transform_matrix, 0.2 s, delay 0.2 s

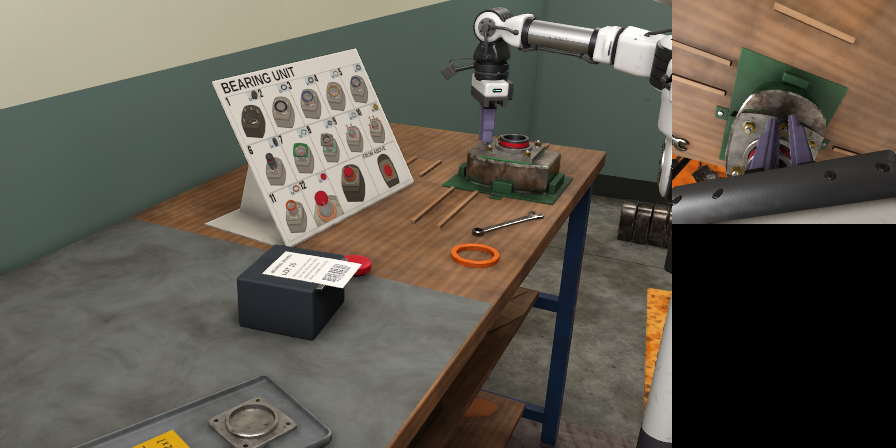R 826 -115 946, 0 0 -100, 92 -40 0, 13. Base. Camera -357 868 1360, 82 -43 -38, -47 -88 0
matrix: 0.401 0.916 0.001 0.826 0.916 -0.401 -0.004 -0.115 -0.003 0.003 -1.000 0.946; gripper: 0.013
base: 0.000 0.000 0.000

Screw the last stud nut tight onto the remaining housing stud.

matrix: 0.978 0.211 0.002 0.831 0.211 -0.978 0.002 -0.120 0.003 -0.002 -1.000 0.945; gripper: 0.011
